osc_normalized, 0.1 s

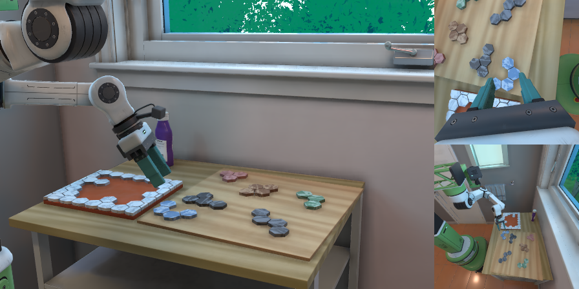R 583 -66 106, 8 -49 -87, -100 -9 -5, 52. Base. Camera -499 -452 496, 94 22 -27, 22 -98 -2

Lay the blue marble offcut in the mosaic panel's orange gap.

[-0.022, -0.042, -0.085, 0.024, 0.021, -0.077, -0.11, 0.000, 0.000, 0.000]
